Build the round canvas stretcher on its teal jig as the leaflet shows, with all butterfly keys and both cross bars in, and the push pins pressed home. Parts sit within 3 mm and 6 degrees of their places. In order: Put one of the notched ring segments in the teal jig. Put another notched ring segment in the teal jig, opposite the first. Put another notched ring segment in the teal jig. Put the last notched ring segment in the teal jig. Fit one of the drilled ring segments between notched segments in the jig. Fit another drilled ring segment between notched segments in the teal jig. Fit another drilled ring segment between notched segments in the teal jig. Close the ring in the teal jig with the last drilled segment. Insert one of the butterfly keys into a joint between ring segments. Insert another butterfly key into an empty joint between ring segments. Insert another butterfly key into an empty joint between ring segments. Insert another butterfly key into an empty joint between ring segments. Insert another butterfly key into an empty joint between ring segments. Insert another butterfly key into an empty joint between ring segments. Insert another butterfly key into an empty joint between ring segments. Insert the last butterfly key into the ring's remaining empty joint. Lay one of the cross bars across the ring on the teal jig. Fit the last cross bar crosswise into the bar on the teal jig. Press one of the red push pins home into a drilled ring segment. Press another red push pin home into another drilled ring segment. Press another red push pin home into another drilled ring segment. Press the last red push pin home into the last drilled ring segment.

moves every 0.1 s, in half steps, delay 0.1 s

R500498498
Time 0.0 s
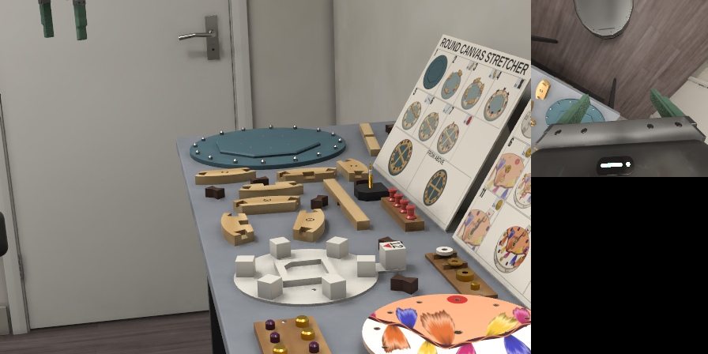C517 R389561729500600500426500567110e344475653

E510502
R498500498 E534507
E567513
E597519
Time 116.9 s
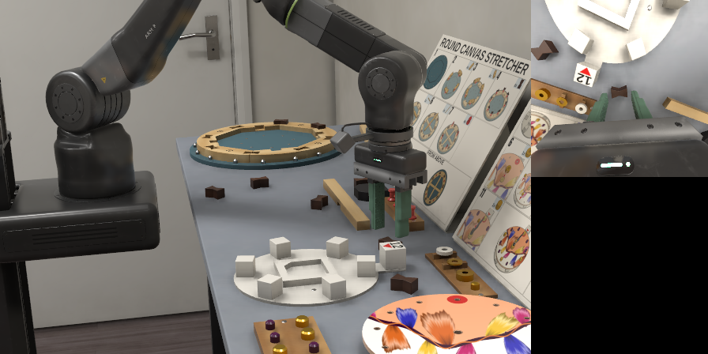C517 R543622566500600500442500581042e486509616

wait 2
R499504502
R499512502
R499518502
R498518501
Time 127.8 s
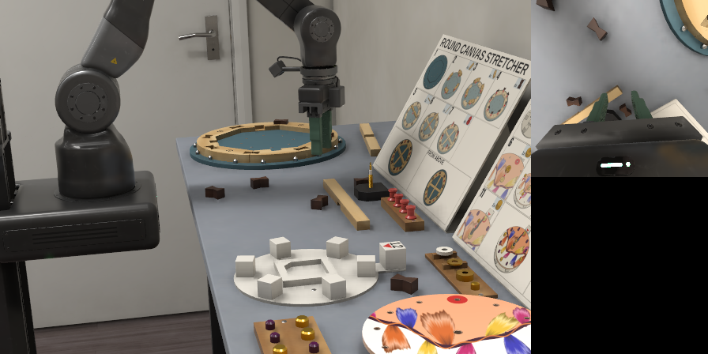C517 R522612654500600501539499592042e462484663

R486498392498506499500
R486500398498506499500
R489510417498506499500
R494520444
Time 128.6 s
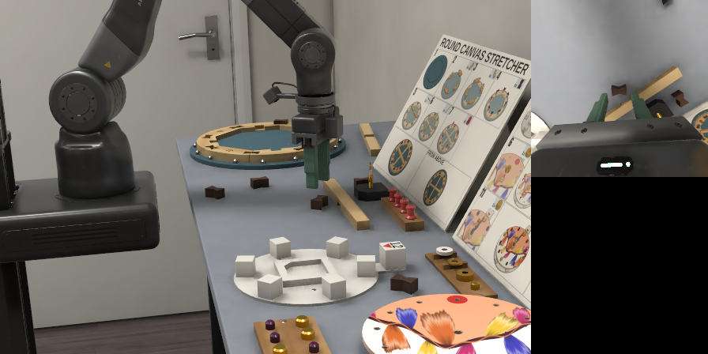C517 R519621626500600500544500590042e469487648

R498508501500502500500
hold
hold
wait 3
R497498503
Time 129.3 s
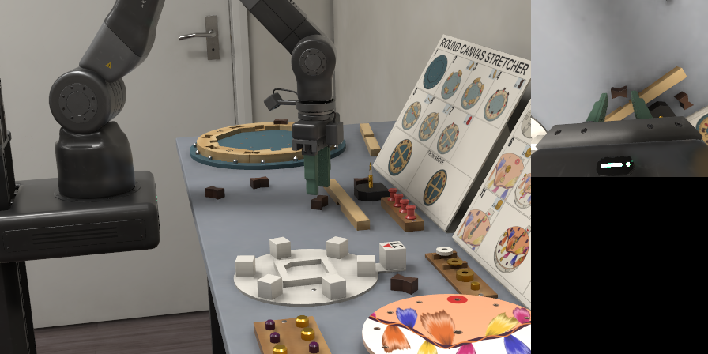C517 R519622626500600500544500590042e470488648

hold
hold
hold
R500506500
R501514498
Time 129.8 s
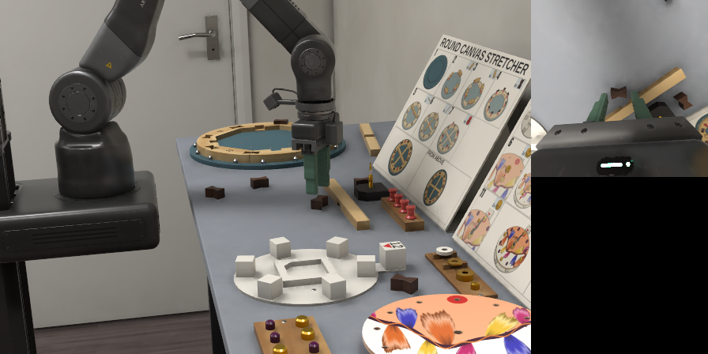C517 R519622626500600500544500590042e470488648

R501520498
R499520498
R498514499
R498506501
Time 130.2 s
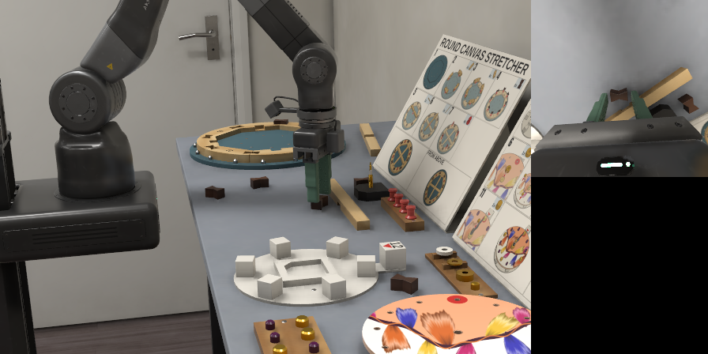C517 R519626625500600500544500590042e474490648

R498502501
hold
R498500499500498500460
R498500501500498500460
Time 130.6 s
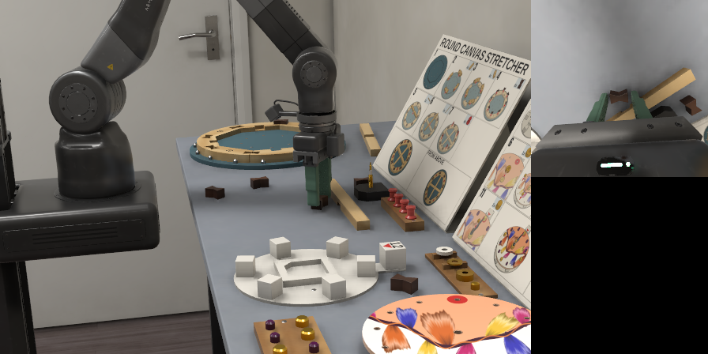C517 R519627626500600500544500590042e474491648

R498498501500500500460
hold
R500498500500500500468
hold
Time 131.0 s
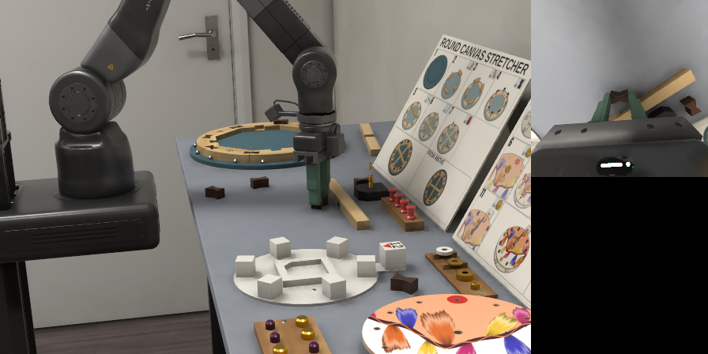C517 R519627626500600500544500590031e474491648

hold
hold
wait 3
R498480501
R498456501
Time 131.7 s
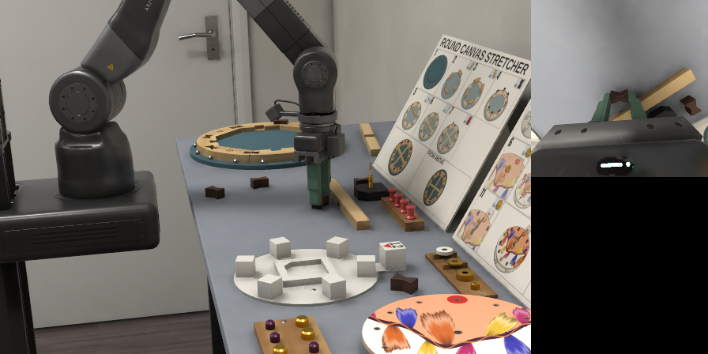C517 R519626626500600500544500590031e473490648

R494430505
R492418514
R482438534500498500500
R470470558
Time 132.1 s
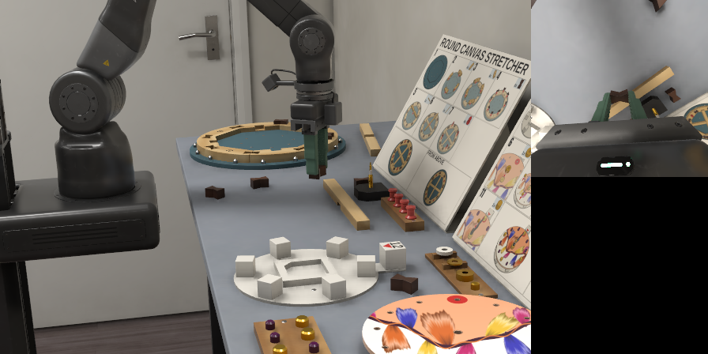C517 R518612628500600500544500590031e463484650

R462490578500496500500
R456496591500494500500
R453498597500494500500
R452500598502496501500
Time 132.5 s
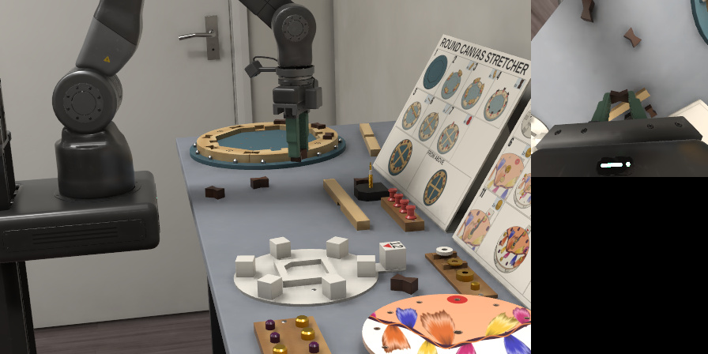C517 R510609646500600499541501591031e453480657

R452500598502496501500
R453500597502494501500
R453500597502494501500
R453500597502496501500
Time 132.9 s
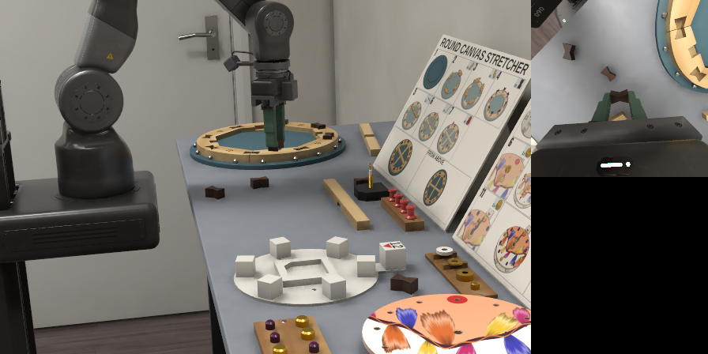C517 R499610667500600499537501593031e445477665

R453500597502496501500
R453500597502494501500
R454500599502494501500
R454500599502494501500
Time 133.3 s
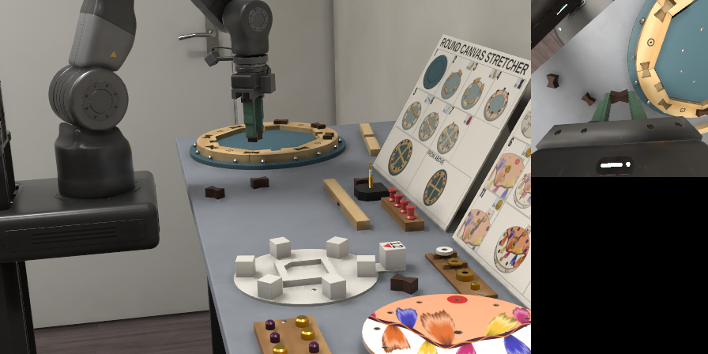C517 R489610689500600499533501594031e438476671

R453500597502494501500
R453500597502496501500
R455500597502496501500
R455500597502494501500
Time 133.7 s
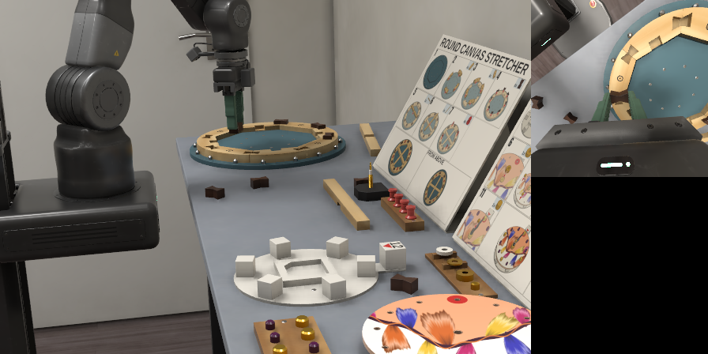C517 R479610710501600499530501595031e433477678

R454500599502494501500
R454500599501494502500
R455500595501496502500
R459502588502496501500
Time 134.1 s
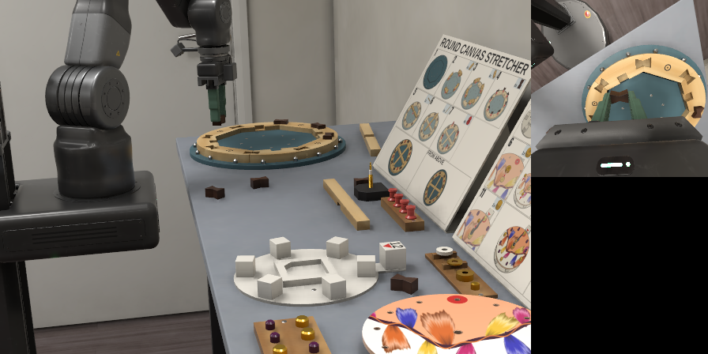C517 R467610734500600499526501597031e430479690

R469508568502496501500
R478520546
R489530524
R498534508
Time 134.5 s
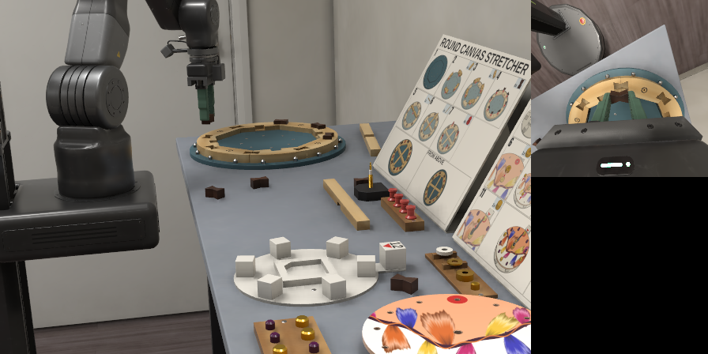C517 R462613745500600499524501597031e429482697

R500526500
R501516498
hold
hold
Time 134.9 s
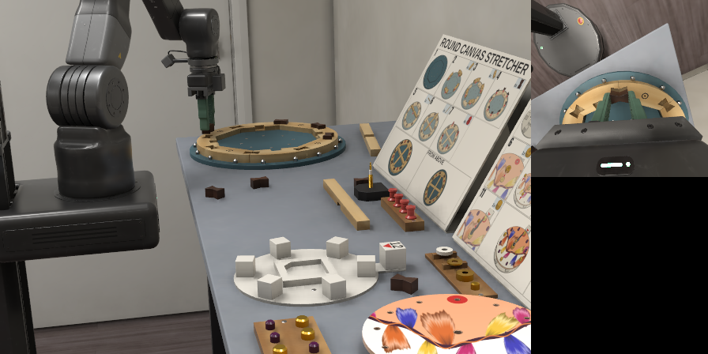C517 R462618746500600500524500597031e430484702

hold
hold
hold
R501500496
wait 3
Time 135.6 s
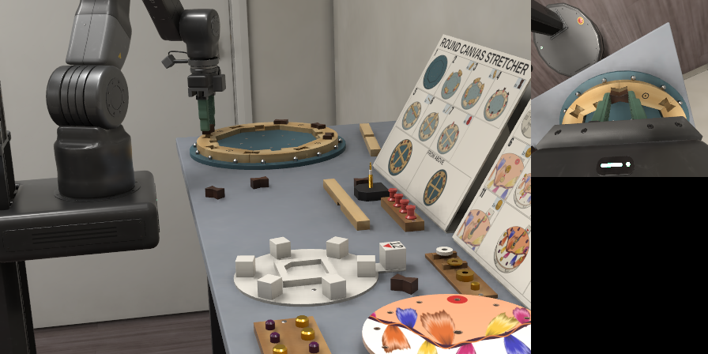C517 R462618746500600500524500597031e430484702

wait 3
R498504499
R496508501500498500500
R496510499
R499510498
R501508498
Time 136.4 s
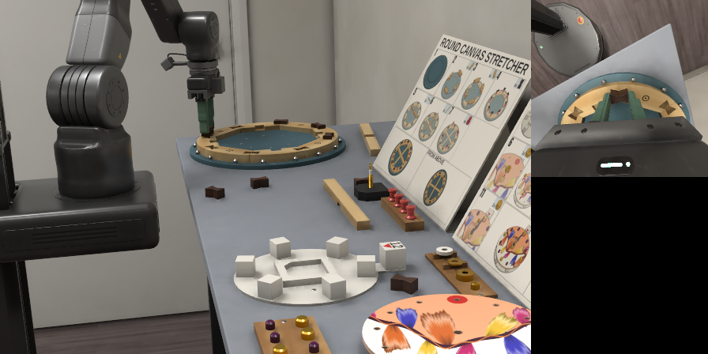C517 R462620746500600500523500597031e430485704

R501508498
R499508498
R499508498
hold
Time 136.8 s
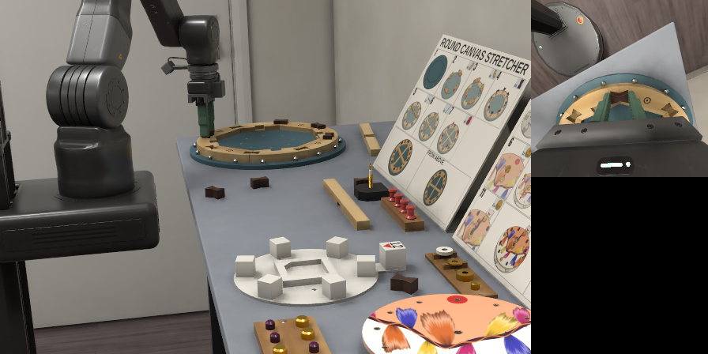C517 R462622746500600500523500597031e431486706

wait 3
R501500498500500500510
R501500498500500500508
hold
hold
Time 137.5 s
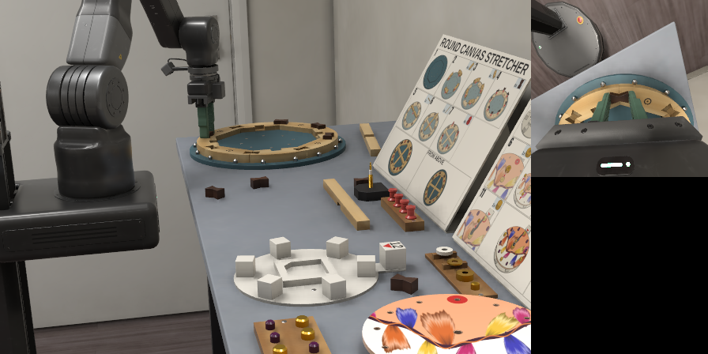C517 R462623746500600500523500597041e431486706

hold
hold
hold
hold
R501484498
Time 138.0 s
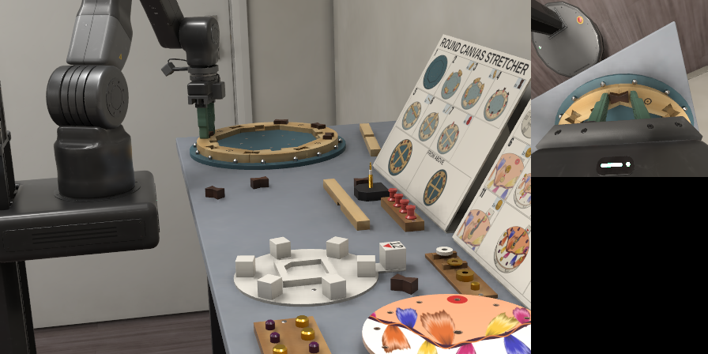C517 R462623746500600500523500597039e431486706

R501466498
R501452490500498500500
R502450478500494500503
R505468454500486500500
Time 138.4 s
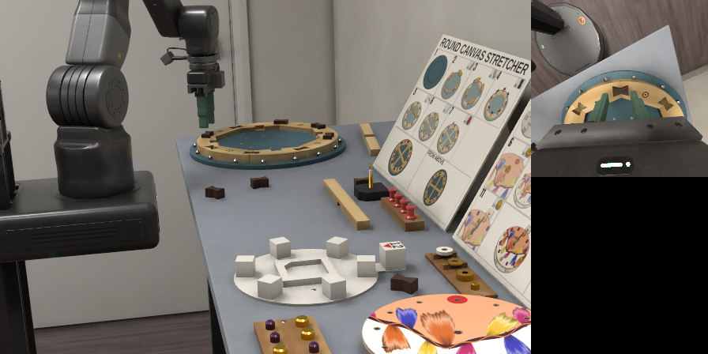C517 R462613744500600500521500598039e429482697

R508488429500478500500
R510498409500472500500
R512500397500466500500
R511500391499464502500
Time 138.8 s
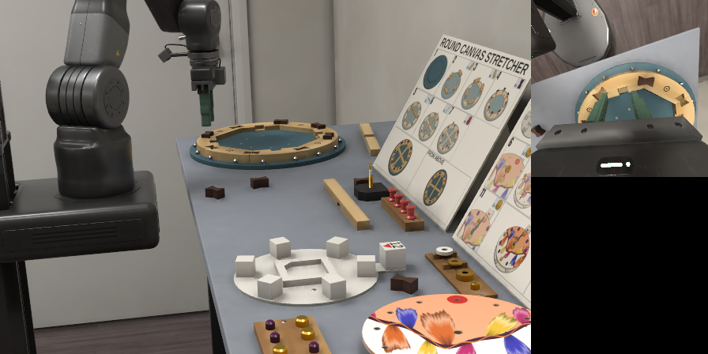C517 R464612725500600500500500600042e428478686

R511498391499466502500
R511498393500466500500
R513500393498466499500
R513500391498466499500
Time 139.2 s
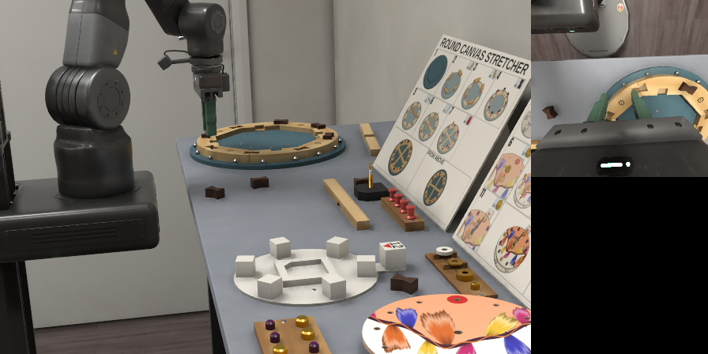C517 R467612701499600500473499596042e427475674

R511500393498466499500
R511500393498466499500
R511500393498466499500
R511498393498464499500
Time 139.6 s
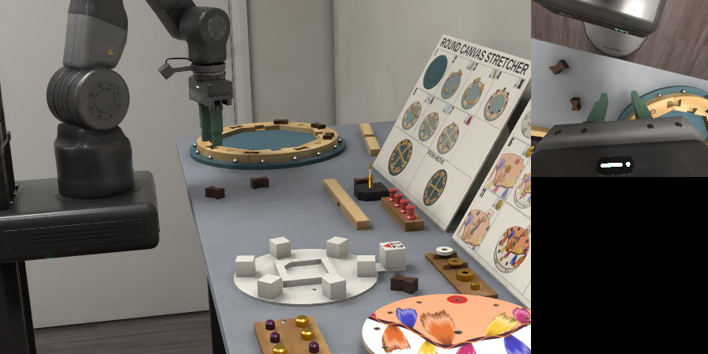C517 R469612678499600500449499586042e426473664

R511498393498464499500
R510500395498466499500
R510504403496470499500
R508512425496476499500
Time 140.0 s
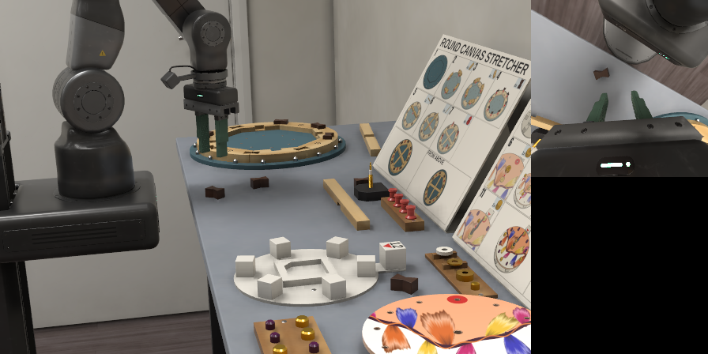C517 R471612657499600500431499572042e426473660

R505522449499484498500
R502534473499492498500
R498540491
R498532499500500500500
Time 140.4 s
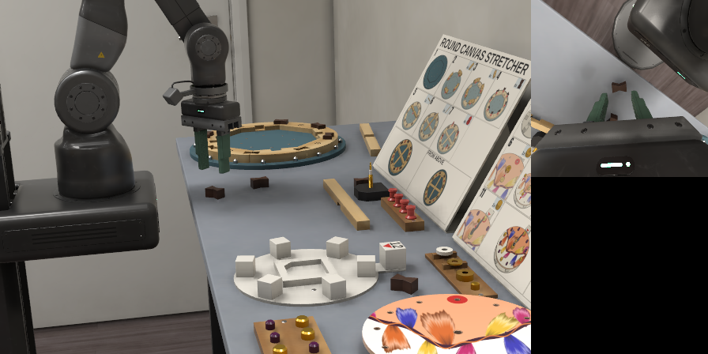C517 R471618648500600500423500564042e434474658

R498518499
R498508499
hold
hold
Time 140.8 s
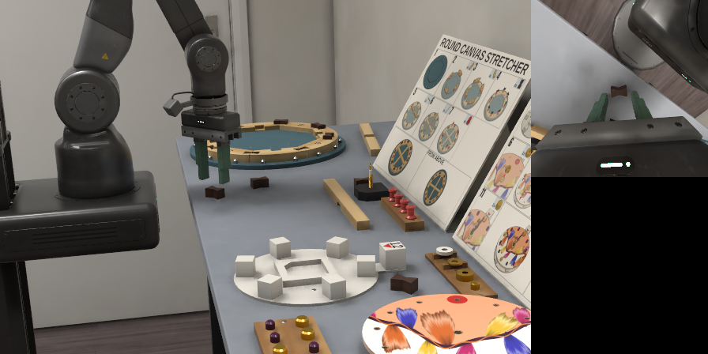C517 R471622648500600500424500564042e442476660

hold
hold
hold
R499500502
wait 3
R500508500
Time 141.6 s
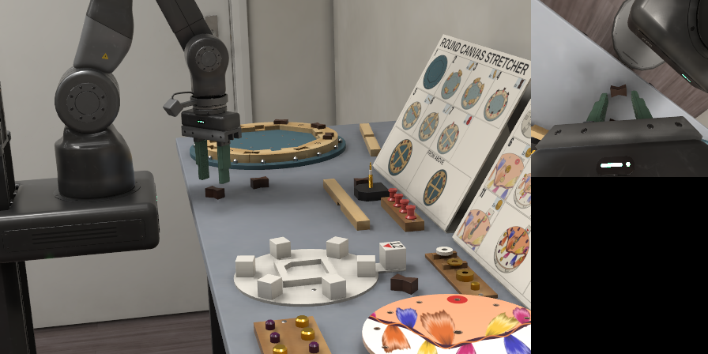C517 R471622648500600500424500564042e442476660

R501516498
R501520498
R500520500
R500514500
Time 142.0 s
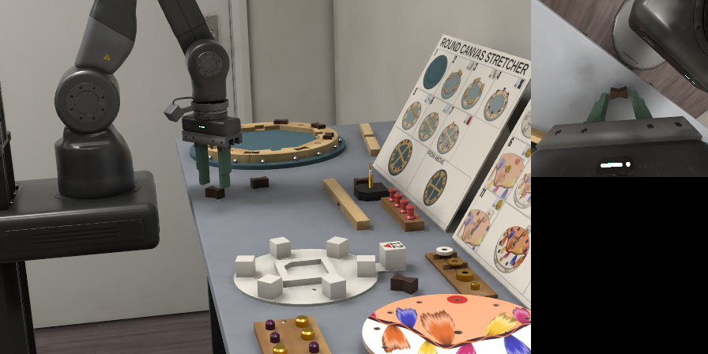C517 R471625648500600500424500564042e449478661

R500508500
R498504499
hold
hold
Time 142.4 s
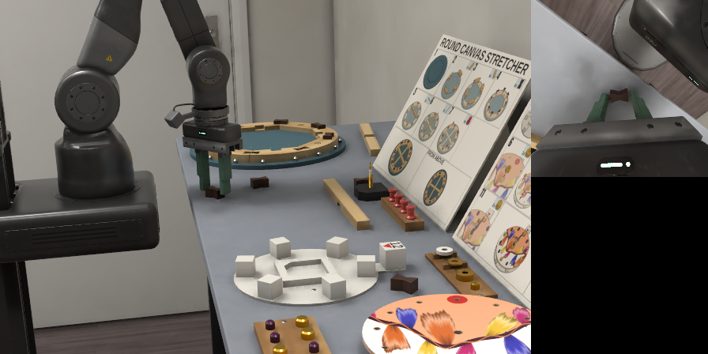C517 R471627648500600500424500564042e452479661

R500498500500500500460
R500500500500500500460
R500500500500500500460
hold
hold
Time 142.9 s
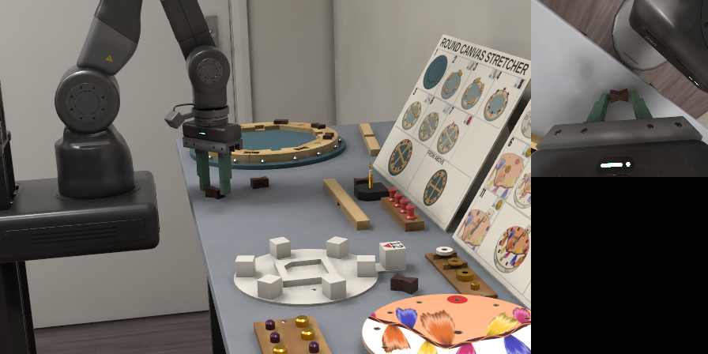C517 R471627648500600500424500564031e452479661

R498500501500500500490
R498500501500500500490
R500500500500500500490
hold
hold
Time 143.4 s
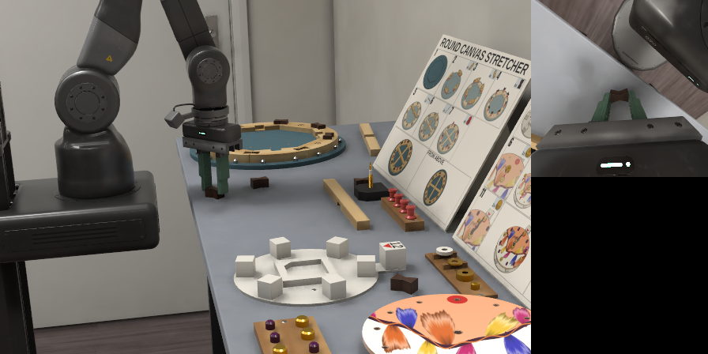C517 R471627648500600500424500564031e452479661

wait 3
R498480499
R500458500
R501432504
R500418513498502499500
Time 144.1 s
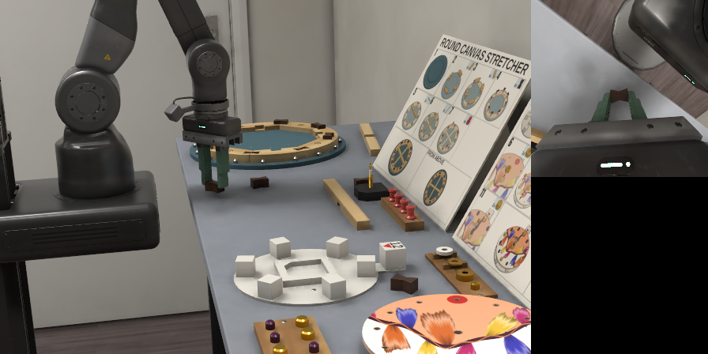C517 R471623648500600500424500564031e444477660

R498440535498506499500
R497472560499508502500
R498490583501510502500
R496498599502512501500
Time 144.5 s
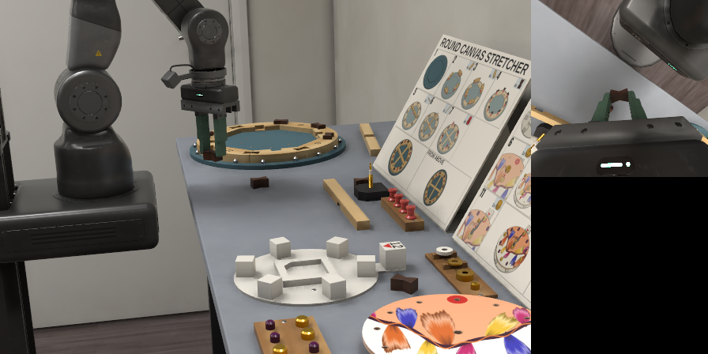C517 R471610655500600499426501567031e423473658

R494500607502514501500
R493502608502514501500
R491502608502514501500
R491502608502514501500
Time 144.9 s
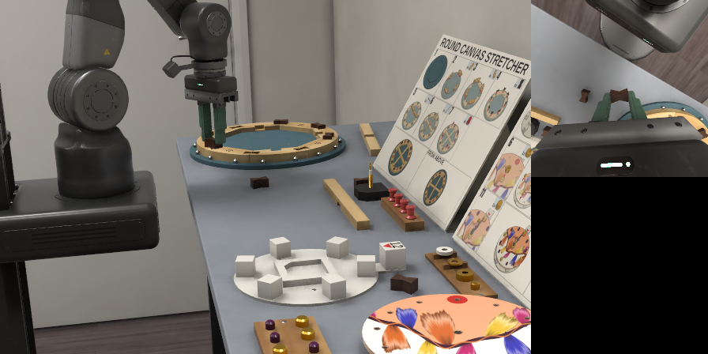C517 R470610681500600498434501575031e424473664

R492502606504516501500
R492500606504516499500
R490500603502514499500
R490504597502512501500
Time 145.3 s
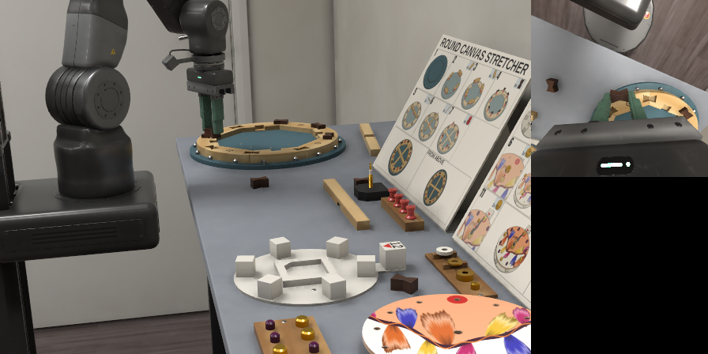C517 R468610704501600499443501582031e426475674

R492514575502510501500
R495522551502506501500
R496530526
R498536508
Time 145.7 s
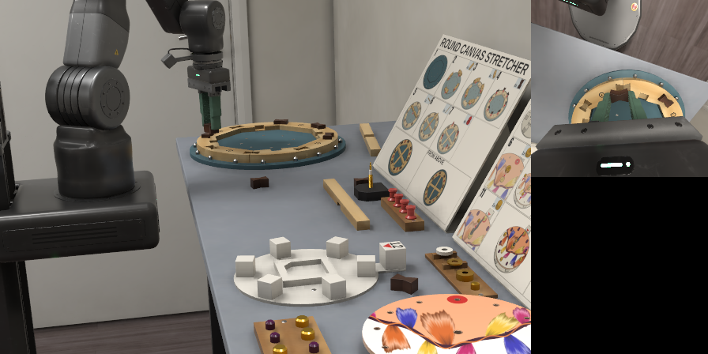C517 R466613719500600500448500586031e430478685

R498528499500502500500
R500516500
hold
R499502498
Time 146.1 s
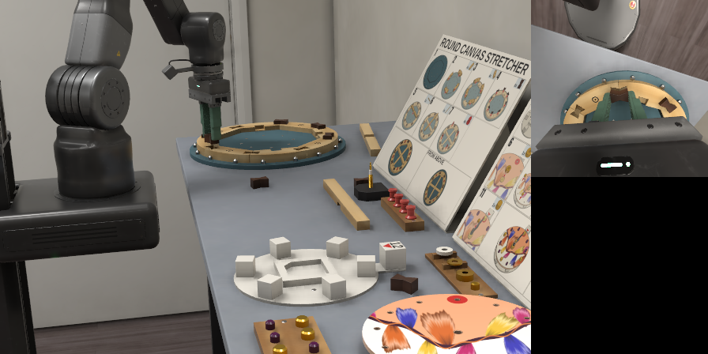C517 R466618720500600500449500586031e432479689

hold
hold
hold
R501498498
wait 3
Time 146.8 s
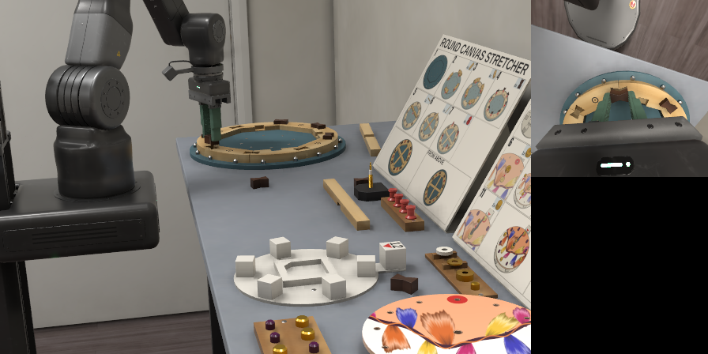C517 R466618719500600500449500586031e432479689

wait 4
R501500496
hold
hold
hold
R499504498
R499508498500498500500
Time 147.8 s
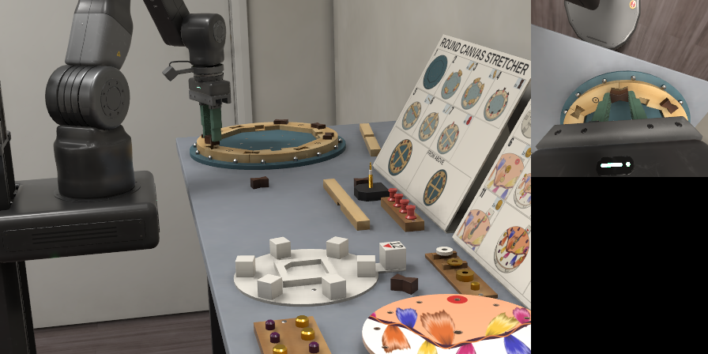C517 R466619719500600500449500586031e432479689

R501510498
R501510498
R501508498
R499508498
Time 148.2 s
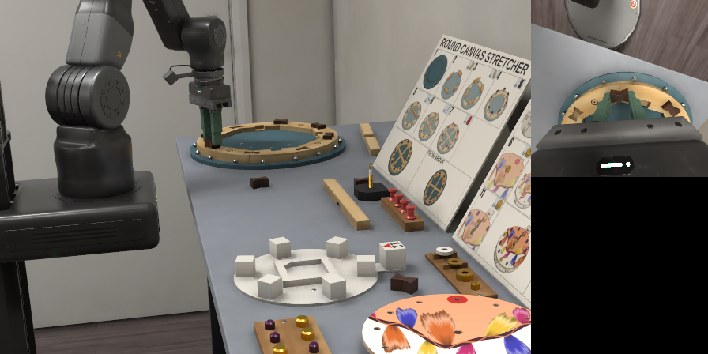C517 R466621719500600500448500586031e433480691

R499510498
R501508498
R501504498
hold
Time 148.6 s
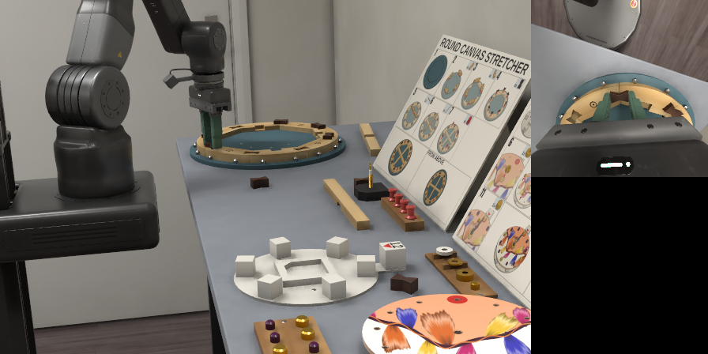C517 R466623719500600500448500586031e434481693

hold
R501502498500500500510
R501502498500500500508
hold
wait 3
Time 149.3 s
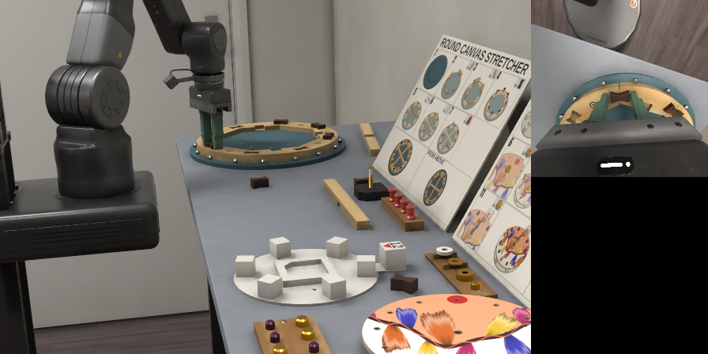C517 R466623719500600500449500586039e434481693

hold
hold
R498484499
R501466498
R503452490
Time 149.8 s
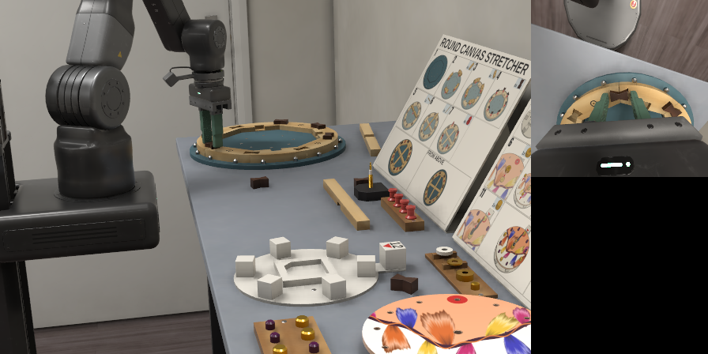C517 R466619719500600500448500586039e432480690

R506448479500500500503
R517466457500498500500
R526488433500496500500
R534498414500494500500
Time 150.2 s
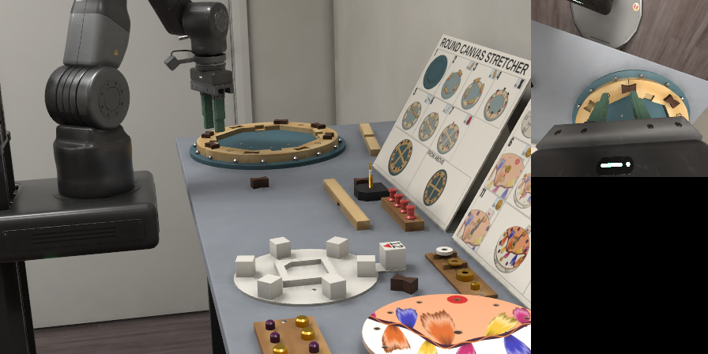C517 R469612712500600500447500585039e429476681

R539498405500494500500
R540498399500494500500
R540498399498494499500
R538498399498494499500
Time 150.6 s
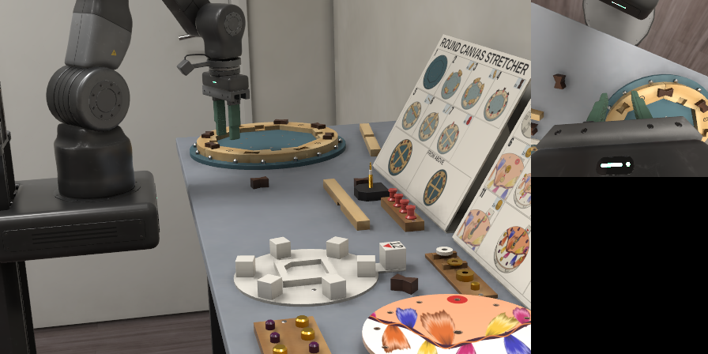C517 R477612691499600501444499583042e432475672

R538498399498492499500
R541498397498492499500
R540498399498494499500
R540498399498494499500
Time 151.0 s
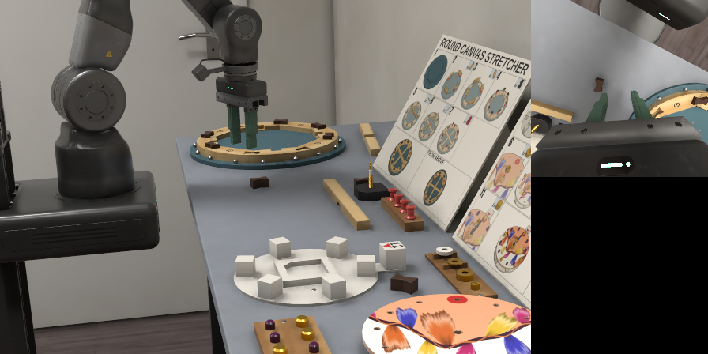C517 R487611666499600501439499579042e437475664

R540498399499494498500
R540496399497494497500
R538496399496494499500
R538498399498494499500
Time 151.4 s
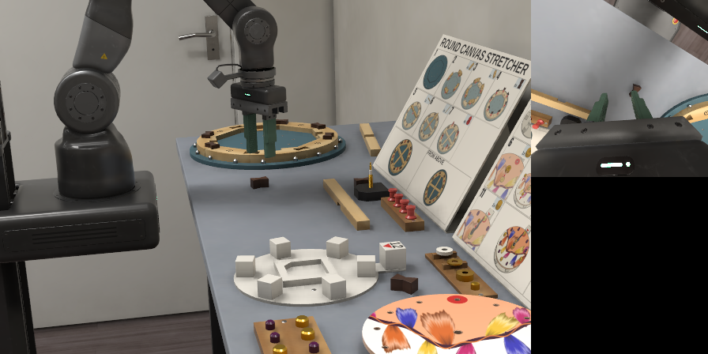C517 R495610647500600501436499577042e442476659

R540498399498494499500
R540496399498492501500
R540496399498492499500
R540496399498494499500
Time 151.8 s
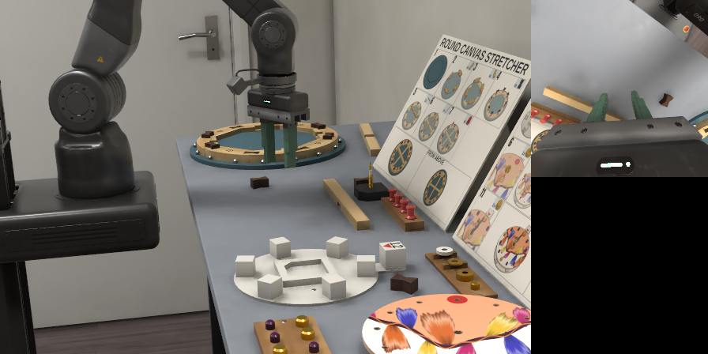C517 R505610622500600501431499573042e452479648

R538496399498494499500
R540498399498494499500
R540498399498494499500
R538496401498494499500
